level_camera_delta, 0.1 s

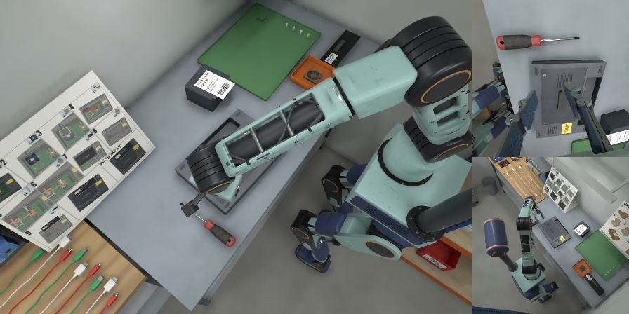R -37 740 283, 1 97 26, -91 -10 41, 52. Base. Camera 884, 0 89 45, 100 0 0

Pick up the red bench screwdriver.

R498501497511456486500 B500500500
